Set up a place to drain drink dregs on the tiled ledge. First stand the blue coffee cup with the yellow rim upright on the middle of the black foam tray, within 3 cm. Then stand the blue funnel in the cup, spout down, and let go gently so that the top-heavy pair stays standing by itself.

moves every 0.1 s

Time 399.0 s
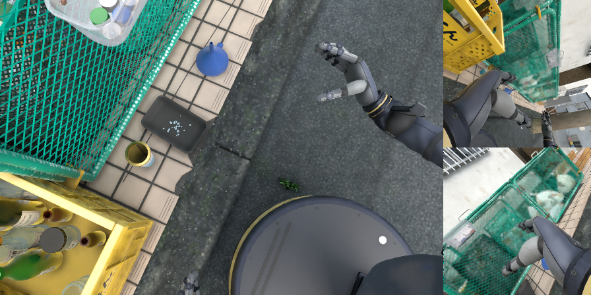C579 R563669321400493503505482598096t515488623i521606624m504606625r487607622l472604602e648638242 L504670205542483589587480455096t515512623i521394624m504394625r487393622l472396602e537642088

hold
R500502500 L500502500
R500506500e500506500 L500506500e500506500
R500512500e500513500 L500512500e500513500
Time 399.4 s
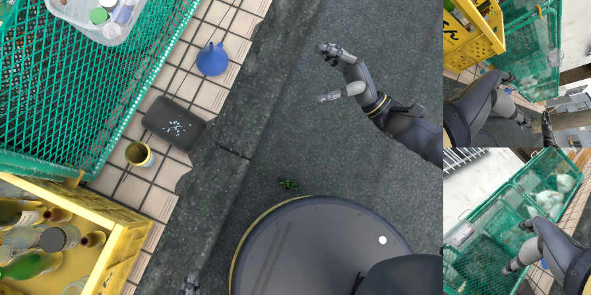C579 R563671321400493503505482598096t515488623i521606624m504606625r487607622l472604602e648639242 L504672205542483589587480455096t515512623i521394624m504394625r487393622l472396602e537643088

R500518500e500519500 L500518500e500518500
R500522500e499521500 L500522500e500521501
R500525500e498523501 L500525500e500523502
R500525500e499522501 L500524500e500522501
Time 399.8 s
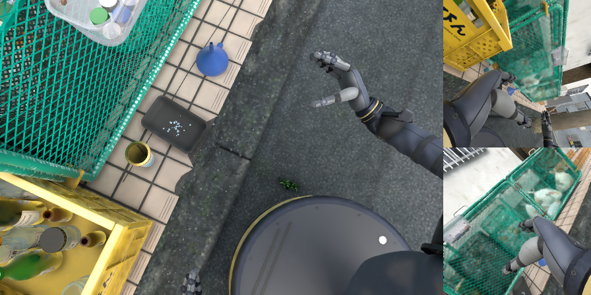C579 R563682321400493503505482598096t515488623i521606624m504606625r487607622l472604602e647648242 L504682205542483589587480455096t515512623i521394624m504394625r487393622l472396602e537652088

R500522500e500521501 L500522500e500521501
R500519500e501520500 L500519500e500520500
R500519500e501520499 L500519500e500520499
R500520500e500521500 L500521500e500521500
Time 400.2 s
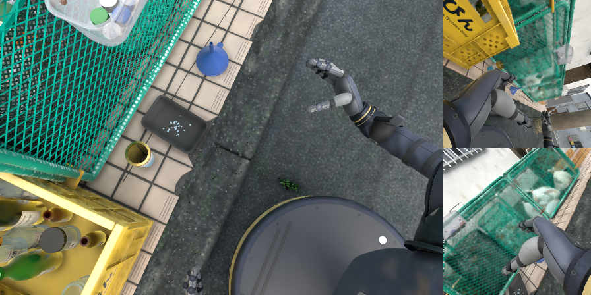C579 R563690321400493503505482598096t515488623i521606624m504606625r487607622l472604602e647657243 L504691205542483589587480455096t515512623i521394624m504394625r487393622l472396602e537661088

R500521500e500521500 L500521500e500521500
R500521500e500521500 L500521500e500521500
R500520500e500521500 L500520500e500521500
R500520500e500521500 L500521500e500521500
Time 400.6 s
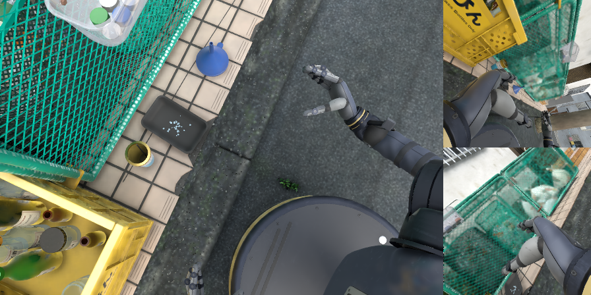C579 R563699321400493503505482598096t515488623i521606624m504606625r487607622l472604602e647666243 L504700205542483589587481455096t515512623i521394624m504394625r487393622l472396602e537670088

R500521500e500521500 L500521500e500521500
R500521500e500521500 L500521500e500521500
R500521500e500521500 L500521500e500521500
R500519500e501520500 L500519500e500520499
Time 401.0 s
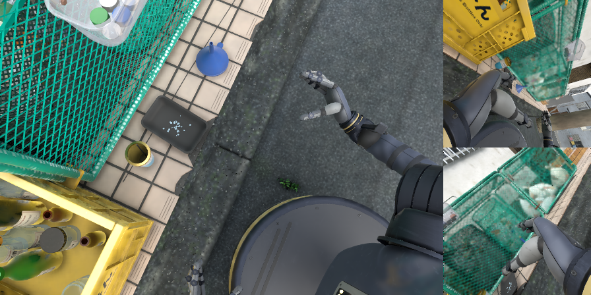C579 R563709321400493503505482598096t515488623i521606624m504606625r487607622l472604602e647675243 L504710205542483589587480455096t515512623i521394624m504394625r487393622l472396602e537679089

R500515500e502518499 L500515500e499519498
R500510500e502513499 L500510500e499513497
Le500506499
hold
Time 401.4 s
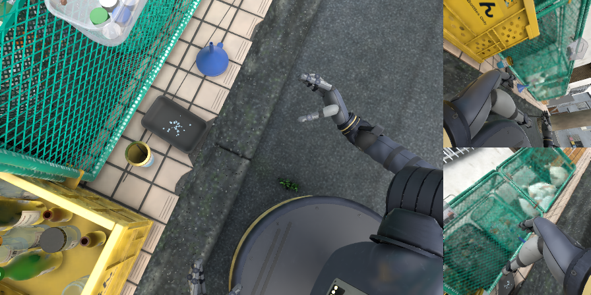C579 R563712321400493503505482598096t515488623i521606624m504606625r487607622l472604602e648681242 L504713205542482589587480455096t515512623i521394624m504394625r487393622l472396602e537685088

hold
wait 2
R495501498500500498500t500501500r500498500l500499501
R488501496500500497500t500506502i500497501m500498500
R477501493499500494500t500501501i500498501
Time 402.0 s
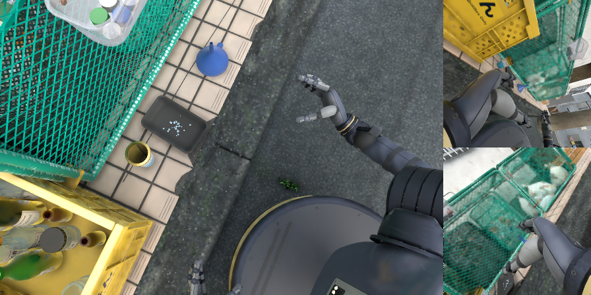C579 R561712320400495503504482598096t515490623i521605624m504606625r488605622l472603603e648681242 L504713205542483589587480455096t515512623i521394624m504394625r487393622l472396602e537685088

R468503490498500491500i500499500
R459503487498500489500
R453504485498500487500
R450504484498499486500i500503499
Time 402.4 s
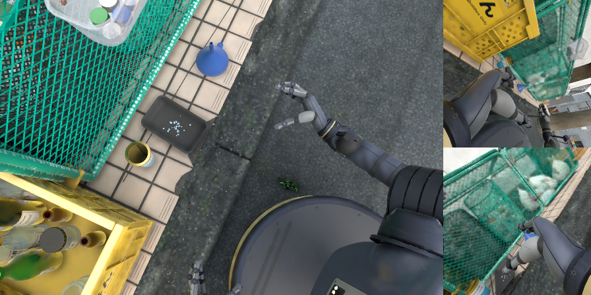C579 R544714315401511503502485599096t515489623i521600626m504605625r487605622l472603603e643685238 L504713205542483589587480455096t515512623i521394624m504394625r487393622l472396602e537685088

R450504484498499486500
R450504485498500486500
R450504485499500486500
R449504484499500486500
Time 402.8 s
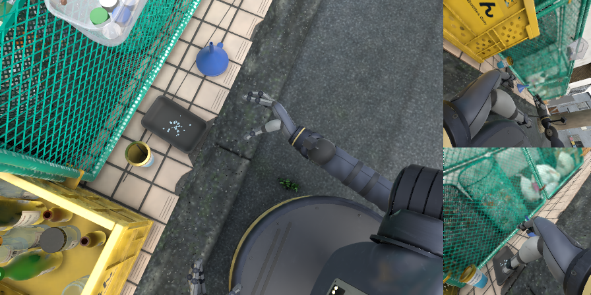C579 R522717308405531502498487599096t515489623i521602626m504605625r487605622l472603603e630695234 L504713205542483589587480455096t515512623i521394624m504394625r487393622l472396602e537685088

R449505484498499486500e456521493
R449505484497499486500e457519501
R449505485498500485500e459517510
R449504484498500486500e459515518
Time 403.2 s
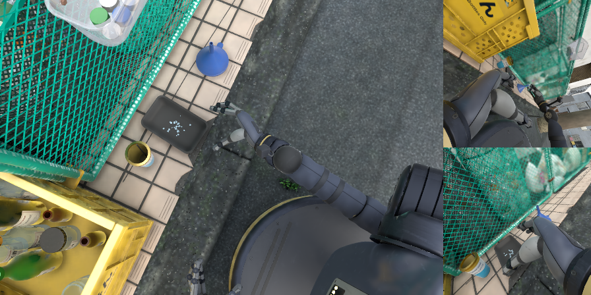C579 R500720302414550500495491599096t515489623i521602626m504605625r487605622l472603603e610703234 L504713205542483589587480455096t515512623i521394624m504394625r487393622l472396602e537685088

R449504485498500486500e459513527
R449505485498499486500e457510534
R449505484498499486500e453507538
R450505484498500486500e449502539
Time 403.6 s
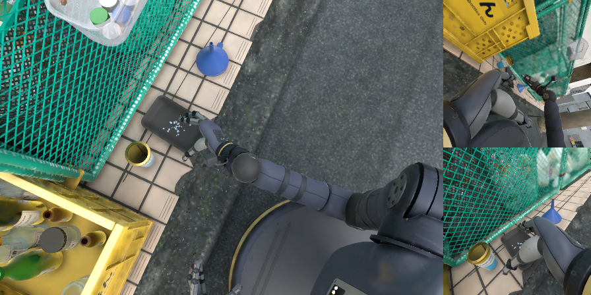C579 R478722295426567498493495600096t515489623i521602625m504605625r487605622l472603603e592708247 L504713205542483589587480455096t515512623i521394624m504394625r487393622l472396602e537685088

R451505485498500486500e446497539
R456504487498499487500e449492534
R463503489498499489500e455489527
R473502492499500493500e467490518
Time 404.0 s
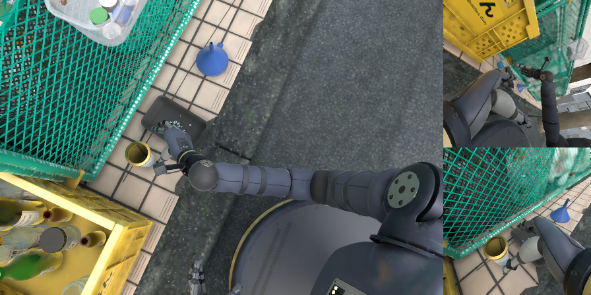C579 R460724289439579496493499600096t515489623i521602625m504604625r487605622l472603603e570705261 L504713205542483589587480455096t515512623i521394624m504394625r487393622l472396602e537685088

R483502495499500495500e479493511
R492501498
hold
hold
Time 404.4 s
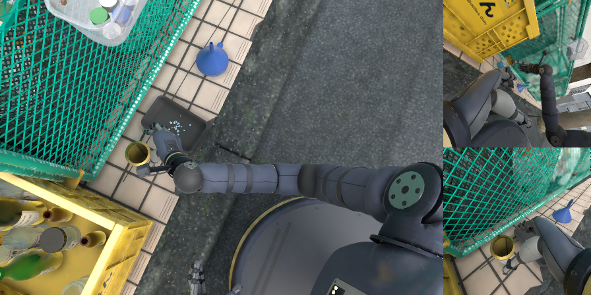C579 R455725288443582496493500600096t515489623i521602625m504604625r487605622l472603603e564703264 L504713205542483589587480455096t515512623i521394624m504394625r487393622l472396602e537685088

R498503499e499499503
R495508499e497497507
R490513500e494495510
R487517500t500506501i500498500m500496500r500496500l500499501e490494512
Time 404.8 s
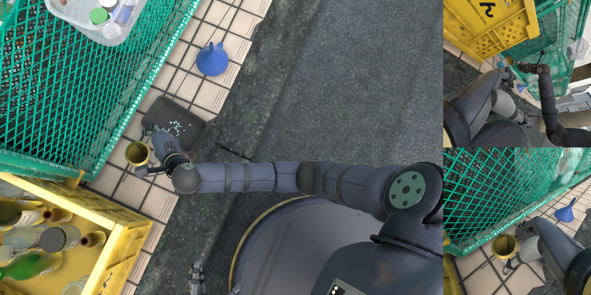C579 R453728287443582495492500600096t515489623i521602625m504604625r487605622l472603603e563702266 L504713205542483589587480455096t515512623i521394624m504394625r487393622l472396602e537684088

R486519500t500507501i500497500m500495500r500495500l500498501e488493512
R486520499i500498500m500495500r500495500e487493510
R487519499m500495500r500496500l500496502e488494504
R489517500m500497500
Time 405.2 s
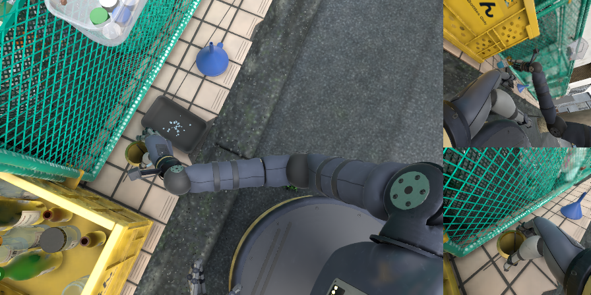C579 R447737287443582496493500600085t515497625i521595627m504599625r488599622l472598605e557699270 L504713205542483589587480455096t515512623i521394624m504394625r487393622l472396602e537685088

R491511499
R495507499t500499500i500505499m500498500
R498503500t500514502i500498500m500495500
Rt500500499i500504498m499500500
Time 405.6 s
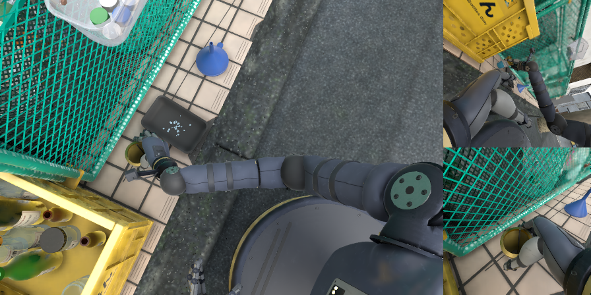C579 R444740287443582495493500600082t515499626i521596627m504595625r488598622l472596606e555698269 L504713205542483589587480455096t515512623i521394624m504394625r487393622l472396602e537685088

Rt500498499m500502500
Rt500494499i500509498m500499500r500496500l500499501
Rt500509501i500502500r500499500l500502499
Rt500502500i501505499r500497500l500497501
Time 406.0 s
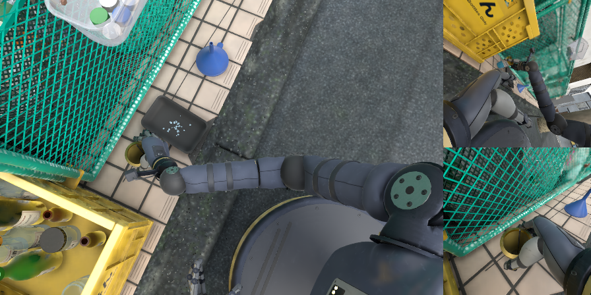C579 R444740287443582495492500600082t515500625i520598627m504594625r488595622l472596607e554698269 L504713205542483589587480455096t515512623i521394624m504394625r487393622l472396602e537685088

Rt500509499i501494499m500490500r500490500l500492503
Rt500506499i500493499m500488500r500488500l500493503
Rt500508499i500492499m500488500r500488500l500488502
Rt500510500i500492499m500490500r500489500l500488500
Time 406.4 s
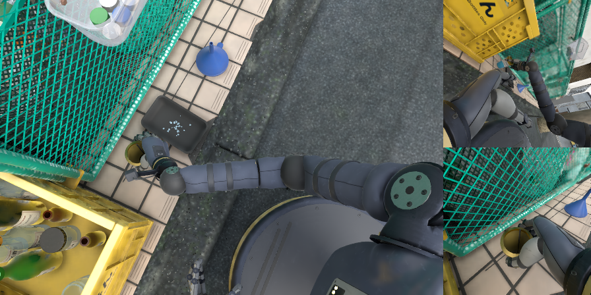C579 R444740287443582495492500600064t515509624i521591626m504583625r488584622l472587610e555698269 L504713205542483589587480455096t515512623i521394624m504394625r487393622l472396602e537685088

Rt500498500i500490500m500501500r500495500
Ri500489500m500501500r500495500l500498499
Rt500502500i500501500m500498499r500500499l500502500
Rt500508500i500502500m500496500
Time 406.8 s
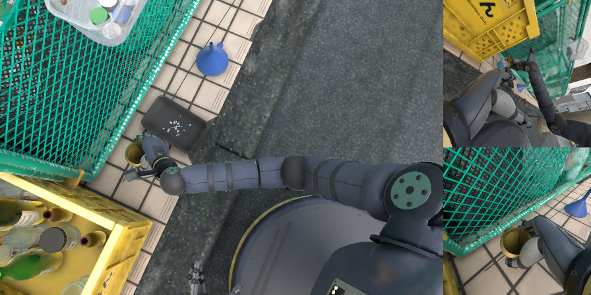C579 R444740287443582496492500600061t515507624i521581626m504583625r488578622l472579609e555698269 L504713205542483589587480455096t515512623i521394624m504394625r487393622l472396602e537685088

Rt500513500i500500499m500495500
Rt500512499i500497500m500495499r500498500
Rt499512499i500495500m500493499l500499500
Rm501492499l500498500
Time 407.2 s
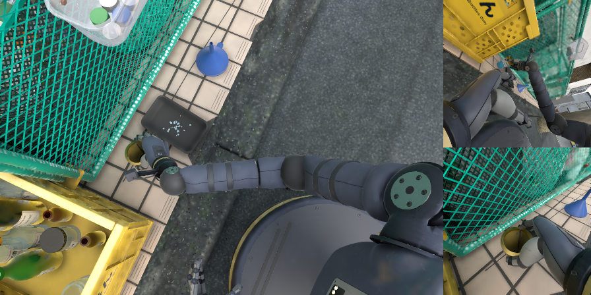C579 R444740287443582495492500600057t516511625i521583625m504583626r487579621l472580609e555698269 L504713205542483589587480455096t515512623i521394624m504394625r487393622l472396602e537685088

Rr500497500
hold
hold
R500497500
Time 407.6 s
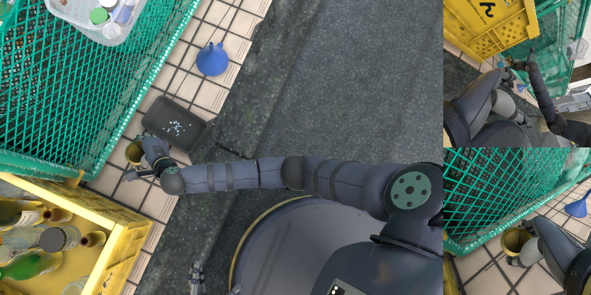C579 R444740287443582496492500600056t516511625i521582626m504582626r487578621l472579609e555698269 L504713205542483589587480455096t515512623i521394624m504394625r487393622l472396602e537685088

R500493501
R503487504500501500500
R506483508500502500500e505498513
R512480514500503500500e508496522
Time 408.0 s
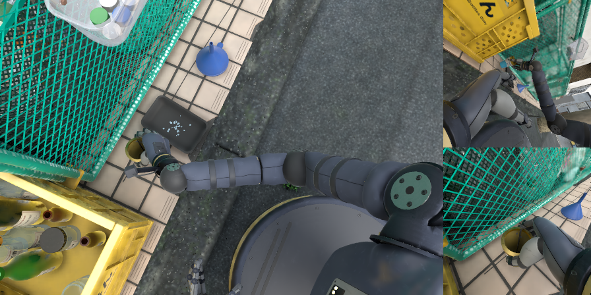C579 R446734290443582497494500600056t516511625i521582626m504582626r487578621l472579609e556698271 L504713205542483589587480455096t515512623i521394624m504394625r487393622l472396602e537685088

R517480520500505500500e512497520
R523485526500508500500e516501513
R528491531500510500500e519505506
R529498533500510500500
